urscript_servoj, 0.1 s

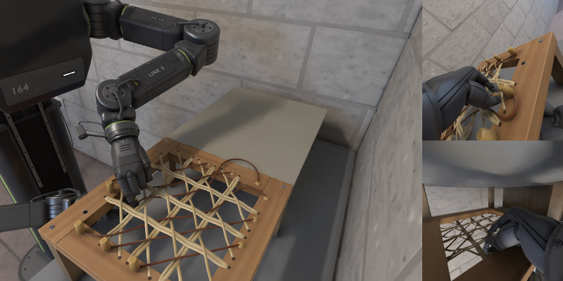R joints -5 30 -49 107 -114 -40 -6, 437 -91 854, 75 -18 63, 49 80 -36, 0, tips 14 32 104, 15 46 106, 6 38 53, -9 36 47, -18 35 43. L joints 84 20 -106 120 22 -66 82, 440 -83 884, 25 -11 -96, -75 60 -27, 2, tips 13 -29 105, 14 -50 106, 5 -38 53, -8 -36 47, -18 -35 43. Torso joints 677. Base. Camera 731 -315 1261, -39 73 -56, 87 49 3
servoj([-0.0797, 0.5300, -0.8561, 1.8743, -1.9976, -0.6989, -0.1043]) # right
rq_move(255) # right
set_thumb([0.014, 0.032, 0.104]) # right
set_index([0.015, 0.046, 0.106]) # right
set_middle([0.006, 0.038, 0.053]) # right
set_ring([-0.009, 0.036, 0.047]) # right
set_little([-0.018, 0.035, 0.043]) # right
servoj([1.4626, 0.3444, -1.8422, 2.1023, 0.3763, -1.1453, 1.4268]) # left
rq_move(248) # left
set_thumb([0.013, -0.029, 0.105]) # left
set_index([0.014, -0.050, 0.106]) # left
set_middle([0.005, -0.038, 0.053]) # left
set_ring([-0.008, -0.036, 0.047]) # left
set_little([-0.018, -0.035, 0.043]) # left
set_torso([0.677])
set_base([0.000, 0.000, 0.0000])

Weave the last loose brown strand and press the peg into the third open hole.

set_thumb([0.015, 0.040, 0.101]) # right
set_index([0.016, 0.037, 0.102]) # right
set_middle([0.006, 0.037, 0.053]) # right
set_thumb([0.013, -0.028, 0.105]) # left
set_index([0.014, -0.051, 0.106]) # left
set_little([-0.017, -0.034, 0.043]) # left
set_base([0.000, 0.000, -0.0001])
